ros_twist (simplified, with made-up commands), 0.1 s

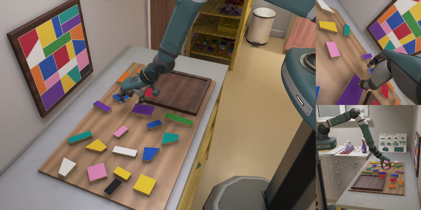R 634 -150 75, 6 -12 -99, 99 -13 7, 32, tips 15 14 124, 15 80 125, 6 43 74. Base. Camera 492 621 746, 3 -75 -66, -100 -5 0

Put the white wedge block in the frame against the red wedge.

twist: {linear: {x: 0.145, y: 0.245, z: 0.003}, angular: {x: 0.35, y: -0.03, z: 0.04}}
gripper: {position: 0.033}
thumb: {thumb_x: 0.000, thumb_y: 0.000, thumb_z: 0.000}
index: {index_x: 0.000, index_y: 0.000, index_z: 0.000}
middle: {middle_x: 0.000, middle_y: 0.000, middle_z: 0.000}
cmd_vel: {linear: {x: 0.000, y: 0.000}, angular: {z: 0.00}}
